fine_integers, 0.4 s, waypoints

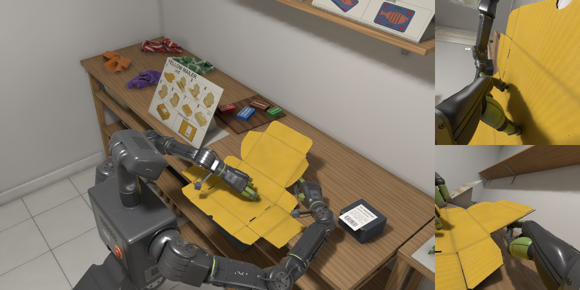R 646 -141 871, 22 68 -70, 49 55 68, 0, tips 33 78 95, 28 110 121, 5 40 64, -10 37 59, -22 38 55. L 503 2 857, 65 -1 -76, -4 100 -5, 89, tips 13 5 124, 22 -98 126, 7 -98 125, -10 -40 66, -21 -39 59. Base. Camera -325 -884 2022, 48 63 -61, 79 -61 0
64555,-14110,87127,8797,27626,12073,0,3259,7775,9456,2798,11003,12144,521,4030,6380,-1004,3739,5875,-2228,3758,5469,50341,213,85651,-757,24314,-478,8881,1330,537,12436,2170,-9840,12582,677,-9847,12485,-988,-4028,6616,-2134,-3911,5948,0,0,0

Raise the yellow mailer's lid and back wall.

60954,-14380,90672,4745,28827,11212,0,3277,7787,9529,2910,11147,12058,524,4021,6448,-1018,3754,5857,-2192,3716,5490,50284,257,84464,-704,24487,-265,8697,2160,350,12432,2927,-9738,12564,618,-9870,12532,-994,-4040,6539,-2139,-3928,5885,-1,24,1
